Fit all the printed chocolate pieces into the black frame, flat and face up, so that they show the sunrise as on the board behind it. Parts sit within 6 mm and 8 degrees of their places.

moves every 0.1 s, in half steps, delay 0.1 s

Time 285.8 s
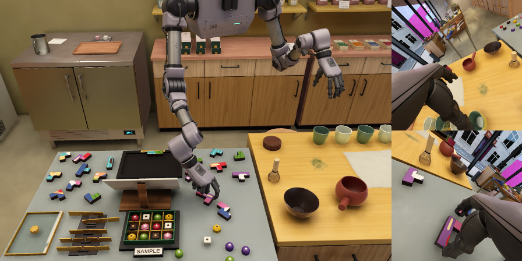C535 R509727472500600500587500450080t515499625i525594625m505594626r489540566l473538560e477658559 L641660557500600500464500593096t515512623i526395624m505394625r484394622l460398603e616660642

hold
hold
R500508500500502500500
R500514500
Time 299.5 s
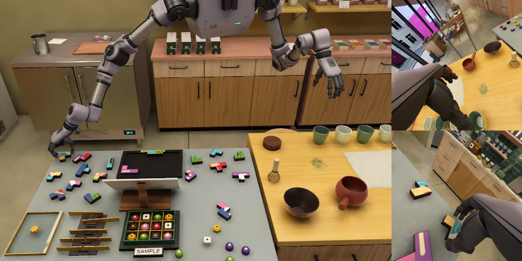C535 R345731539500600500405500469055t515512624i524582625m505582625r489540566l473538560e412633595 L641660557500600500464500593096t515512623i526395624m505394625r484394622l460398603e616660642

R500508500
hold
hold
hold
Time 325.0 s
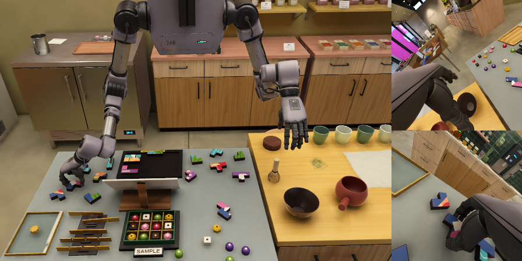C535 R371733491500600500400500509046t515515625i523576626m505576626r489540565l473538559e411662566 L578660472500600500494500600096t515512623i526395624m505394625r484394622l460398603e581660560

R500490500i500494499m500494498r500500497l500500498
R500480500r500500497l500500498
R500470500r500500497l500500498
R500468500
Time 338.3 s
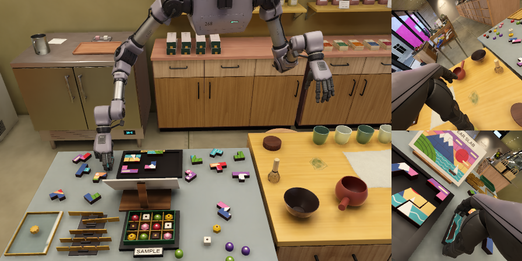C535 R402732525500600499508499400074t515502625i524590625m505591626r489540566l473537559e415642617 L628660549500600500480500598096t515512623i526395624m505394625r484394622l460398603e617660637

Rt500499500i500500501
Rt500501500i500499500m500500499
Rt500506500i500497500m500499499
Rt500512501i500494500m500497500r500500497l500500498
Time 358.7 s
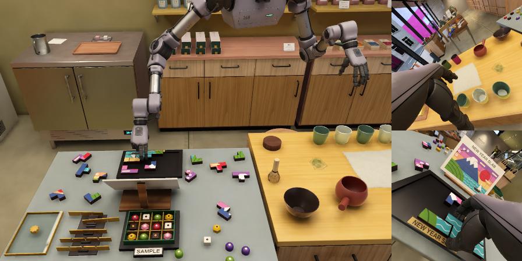C535 R441730537500600500502500400050t515514624i523579625m505579626r488542556l472539552e458638627 L680660585500600500470500595096t515512623i526395624m505394625r484394622l460398603e661660671

R500494500
R500484500t501500500r500499504l500499503
R500476500t500501500r500499505l500499505
R500482500r500499505l500499505
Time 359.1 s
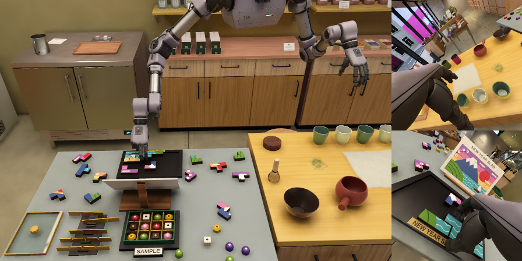C535 R441728537500600500502500400054t515512624i524581625m505581626r488541559l473538554e456636628 L680660585500600500470500595096t515512623i526395624m505394625r484394622l460398603e661660671

Rr500499505l500499504
Rr500499504
Rr500499503l500500502
R503500500t500498500i500501500m500502500
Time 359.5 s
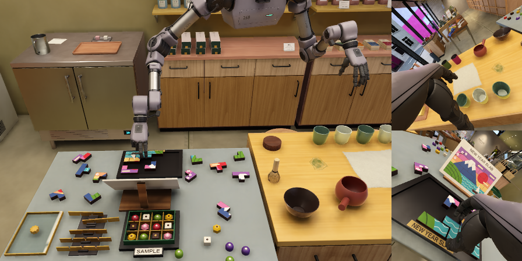C535 R441727537500600500502500400053t515513624i524581625m505581626r489540565l473537559e456635628 L680660585500600500470500595096t515512623i526395624m505394625r484394622l460398603e661660671

R520494497500508500500t500495500i500505500m500505500r500500501
R544490492499520498500t500492500i501508500m500508500
R573492484499534498500t500490500i501510500m500510500
R594498481500546500500t500491500i501509500m500509500
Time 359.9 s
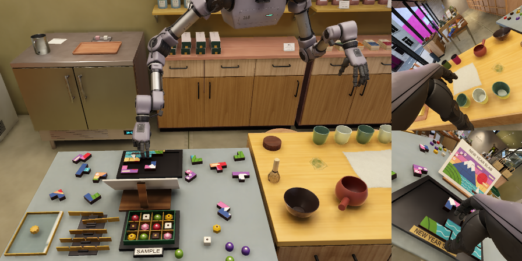C535 R447725536500600500493500400066t515507624i524587625m505588626r489540566l473538560e459639631 L680660585500600500470500595096t515512623i526395624m505394625r484394622l460398603e661660671

R605500476500552500500
R605498476498552501500
R603498474498550501500
R603498477500550500500
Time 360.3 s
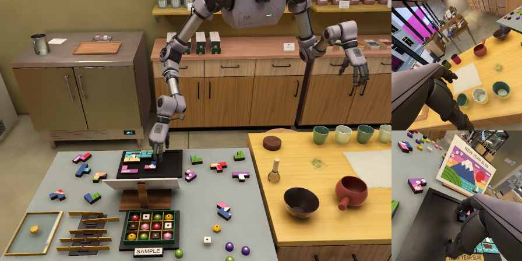C535 R468725531500600500458500409080t515499624i525594625m505595626r489540566l473538560e477654632 L680660585500600500470500595096t515512623i526395624m505394625r484394622l460398603e660660671

R605500476500550500500
R605500476500550500500
R603502477500550500500
R604500478500550500500
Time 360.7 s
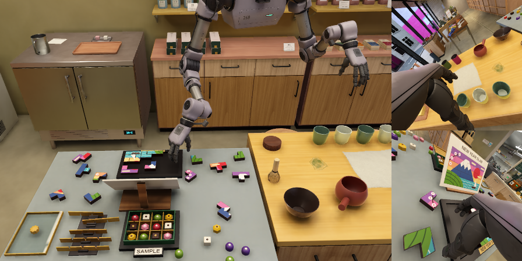C535 R489725527500600500429500430081t515499624i525595625m505595626r489540566l473538560e503664624 L680660585501600500470500595096t515512623i526395624m505394625r484394622l460398603e660660671

R606500477501550502500
R606500477501550502500
R605500476500550500500
R600502479500548500500
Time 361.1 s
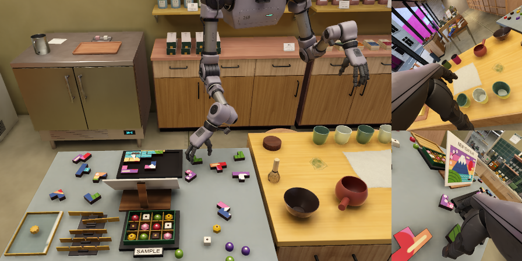C535 R511725522500600500409500460081t515499624i525595625m505595626r489540566l473538560e527663611 L680660585501600500470500595096t515512623i526395624m505394625r484394622l460398603e660660671

R579508482502538499500
R553514490502526499500
R522512496
R507506500500504500500
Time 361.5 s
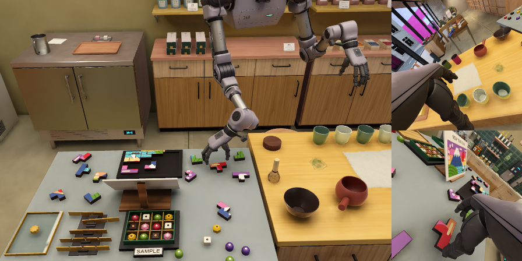C535 R525727519500600500401500483081t515499624i525595625m505595626r489540566l473538560e538658602 L680660584500600500470500595096t515512623i526395624m505394625r484394622l460398603e661660671

hold
hold
hold
R500508500
R499514498
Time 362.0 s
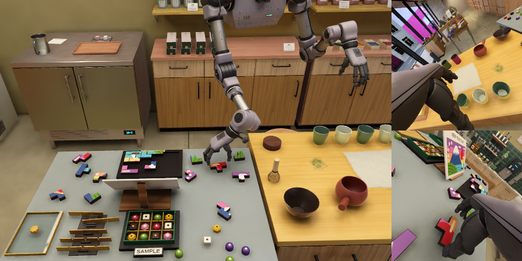C535 R526727519500600500401500484081t515499624i525595625m505595626r489540566l473538560e538658601 L680660585500600500470500595096t515512623i526395624m505394625r484394622l460398603e661660671

R499520498
R500520500
R500518500
R500512500
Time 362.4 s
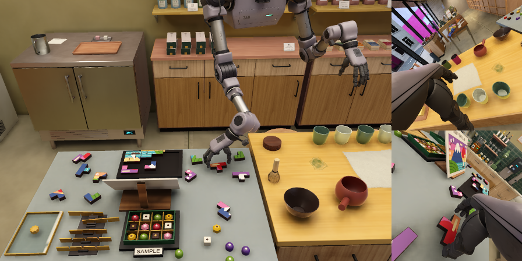C535 R526731519500600500401500484081t515499624i525595625m505595626r489540566l473538560e538658600 L680660585500600500470500595096t515512623i526395624m505394625r484394622l460398603e661660671

R499506498
hold
hold
hold
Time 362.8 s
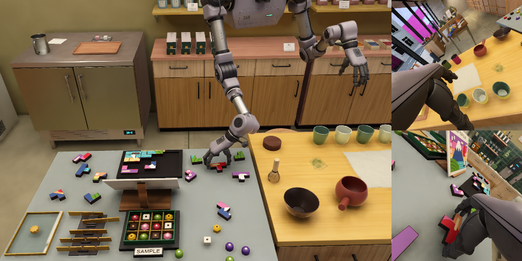C535 R526732519500600500401500484080t515499624i525594625m505595626r489540566l473538560e538657599 L680660585500600500470500595096t515512623i526395624m505394625r484394622l460398603e661660671

Rt500504500i500496500m500497500
Rt500505500i500495500m500495500
Rt500505500i500495500
Rt500505500i500495500m500495500
Rt501500500i500499500m500499500
Rt500505500i500498500m500499499
Rt500510500i500496500m500497499r500500497l500500498
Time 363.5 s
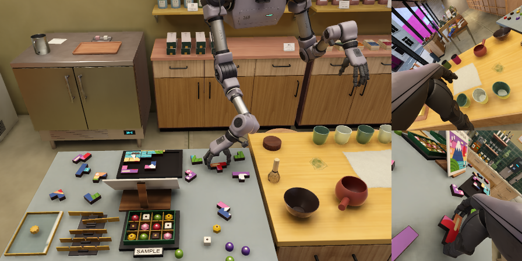C535 R526732519500600500401500484073t515502624i524590625m505590626r489540566l473538560e538657599 L680660585500600500470500595096t515512623i526395624m505394625r484394622l460398603e661660671

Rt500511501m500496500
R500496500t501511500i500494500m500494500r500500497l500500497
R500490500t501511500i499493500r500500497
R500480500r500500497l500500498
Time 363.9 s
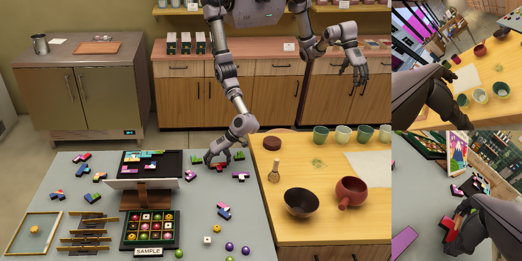C535 R526732519500600500401500484070t515504624i524590625m505590625r489540563l473538557e538658600 L680660585500600500470500595096t515512623i526395624m505394625r484394622l460398603e661660671

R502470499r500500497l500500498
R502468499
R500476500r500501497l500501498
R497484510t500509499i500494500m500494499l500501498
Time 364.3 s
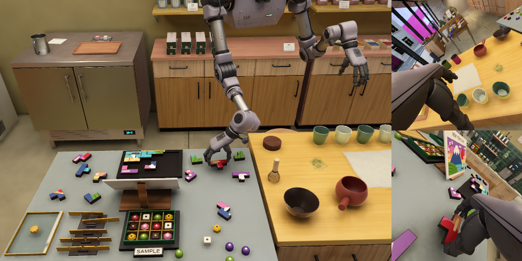C535 R526726519500600500401500483058t515512624i524584625m505585625r489540559l473538555e538658602 L680660585500600500470500595096t515512623i526395624m505394625r484394622l460398603e661660671

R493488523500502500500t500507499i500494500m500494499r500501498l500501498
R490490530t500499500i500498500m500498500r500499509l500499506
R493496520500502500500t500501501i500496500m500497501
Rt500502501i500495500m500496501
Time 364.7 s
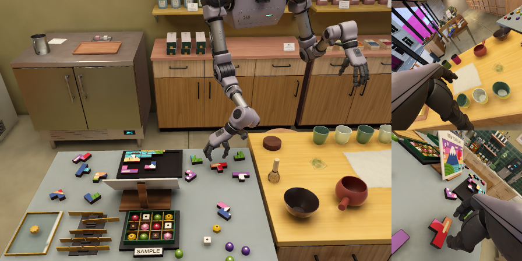C535 R524724523500600500401500484048t515517624i523579625m505581625r489540562l473538556e536661607 L680660585500600500470500595096t515512623i526395624m505394625r484394622l460398603e661660671

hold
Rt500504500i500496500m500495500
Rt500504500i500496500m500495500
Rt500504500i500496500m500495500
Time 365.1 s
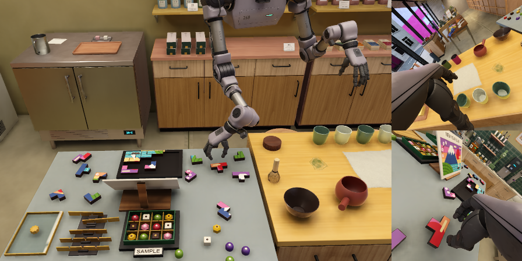C535 R524724523500600500401500485038t515521625i523573625m505575625r489540566l473538559e536661607 L680660585500600500470500595096t515512623i526395624m505394625r484394622l460398603e661660671

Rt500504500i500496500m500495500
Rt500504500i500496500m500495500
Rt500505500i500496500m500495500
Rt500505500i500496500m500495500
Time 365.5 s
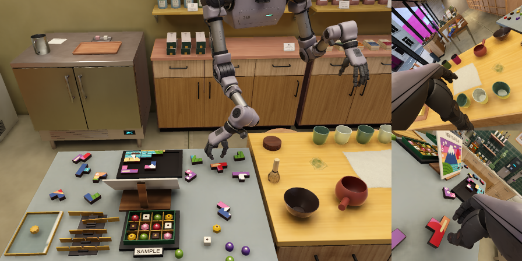C535 R524724523500600500401500485027t516526625i522568625m505568625r489540566l473538559e536661607 L680660585500600500470500595096t515512623i526395624m505394625r484394622l460398603e661660671

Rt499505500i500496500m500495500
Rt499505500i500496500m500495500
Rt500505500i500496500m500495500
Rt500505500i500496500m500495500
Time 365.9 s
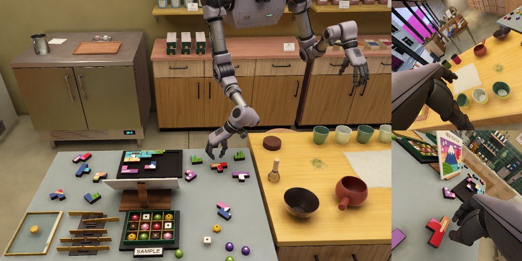C535 R524724523500600500401500485015t515532625i522563625m505562625r489540566l473538559e536661607 L680660585500600500470500595096t515512623i526395624m505394625r484394622l460398603e661660671

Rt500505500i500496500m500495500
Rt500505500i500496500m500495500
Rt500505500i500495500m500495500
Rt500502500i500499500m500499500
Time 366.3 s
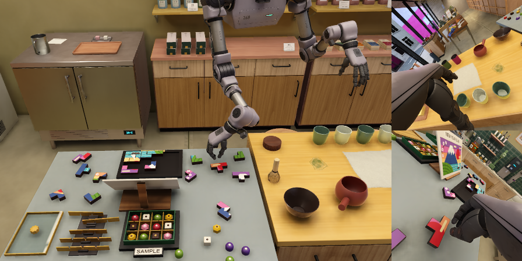C535 R524724523500600500401500485003t515538625i521558625m505555625r489540566l473538559e536661607 L680660585500600500470500595096t515512623i526395624m505394625r484394622l460398603e661660671

R502502493t500494500i500504500m500506500
R508506484t500489500i501508500m500511500
R512512476t500487500i501510500m500512500
R513518475t500488500i501511500m500511500
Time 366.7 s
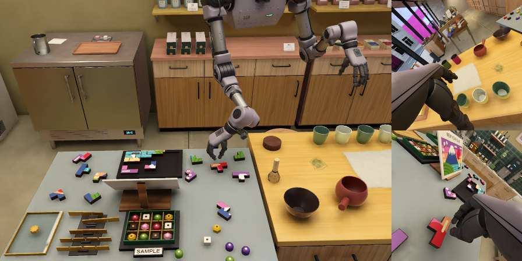C535 R525725521500600500401500485015t515532625i522563625m505562625r489540566l473538559e537659603 L680660585500600500470500595096t515512623i526395624m505394625r484394622l460398603e661660671

R507514482t500489500i501511500m500511500
R504506492t500489500i501511500m500511500
Rt500489500i501510500m500511500
Rt500489500i501510500m500510500
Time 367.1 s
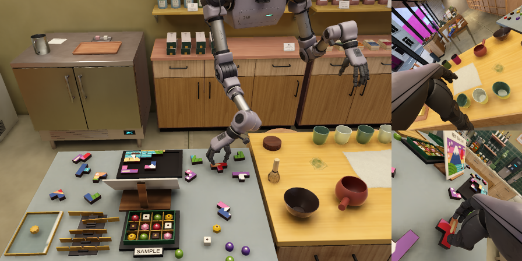C535 R527727518500600500401500485044t515518625i523577625m505577625r489540566l473538559e538657600 L680660585500600500470500595096t515512623i526395624m505394625r484394622l460398603e661660671

Rt500489500i501510500m500510500
Rt500489500i501511500m500511500
Rt500490500i501510500m500510500
hold
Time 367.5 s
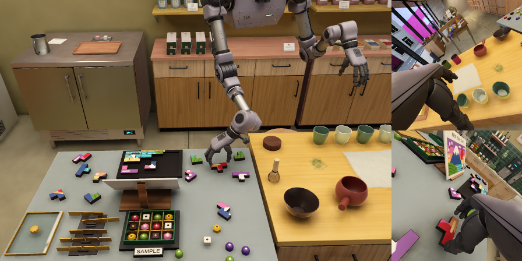C535 R527727518500600500401500485072t515504625i524591625m505591626r489540566l473538559e538658600 L680660585500600500470500595096t515512623i526395624m505394625r484394622l460398603e661660671

Ri500502500
hold
hold
R498506501
R498514501
